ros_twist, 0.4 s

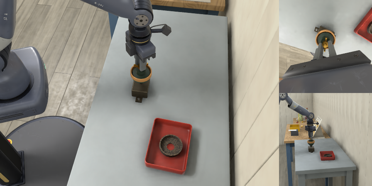R 511 -82 144, 0 0 -100, 26 -96 0, 19. Camera 339 -721 904, 15 56 -81, 96 -26 -1

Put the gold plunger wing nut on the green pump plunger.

twist: {linear: {x: -0.002, y: 0.001, z: -0.002}, angular: {x: 0.00, y: 0.01, z: -0.70}}
gripper: {position: 0.000}
